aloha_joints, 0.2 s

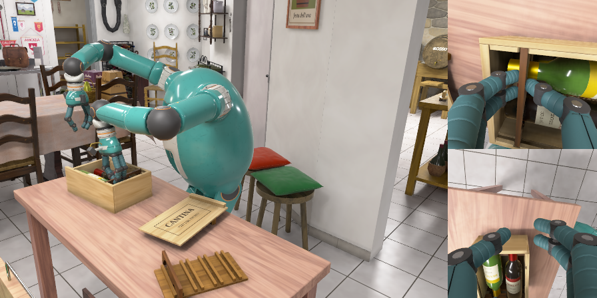R joints 118 57 -93 100 -68 81 34, 459 -123 1038, -1 -1 -100, -86 -51 1, 28, tips 0 -23 146, 12 22 146, -12 22 147. L joints 84 64 -68 117 -89 99 10, 390 215 934, -9 17 -98, 47 -86 -19, 3, tips 0 11 144, 12 -9 146, -12 -10 146. Torso joints 469. Base. Camera 576 1388 1441, -43 -84 -33, -90 44 3
[1.469, 1.111, -1.191, 2.039, -1.560, 1.719, 0.172, 0.02, 0.000, 0.011, 0.144, 0.012, -0.009, 0.146, -0.012, -0.010, 0.146, 2.065, 0.996, -1.622, 1.750, -1.190, 1.418, 0.585, 0.22, 0.000, -0.023, 0.146, 0.012, 0.022, 0.146, -0.012, 0.022, 0.147, 0.469, 0.000, 0.000, 0.000]

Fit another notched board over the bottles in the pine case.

[1.484, 1.050, -1.233, 1.992, -1.572, 1.775, 0.189, 0.00, 0.000, 0.002, 0.140, 0.012, -0.001, 0.143, -0.012, -0.003, 0.143, 2.065, 0.996, -1.622, 1.750, -1.190, 1.418, 0.585, 0.23, 0.000, -0.023, 0.146, 0.012, 0.022, 0.146, -0.012, 0.022, 0.147, 0.469, 0.000, 0.000, 0.000]
